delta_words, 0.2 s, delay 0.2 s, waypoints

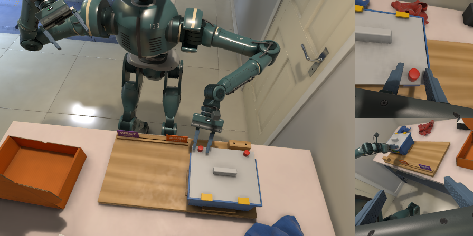R -362 500 696, 61 54 -58, -78 26 -57, 110. L 124 716 367, -20 64 -74, -97 0 26, 39. Base. Camera 868, 4 82 57, 100 -5 0

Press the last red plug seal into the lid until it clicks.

R right 0 L right 4 up 27 away 14 tipaway 0 open 58 B500500500
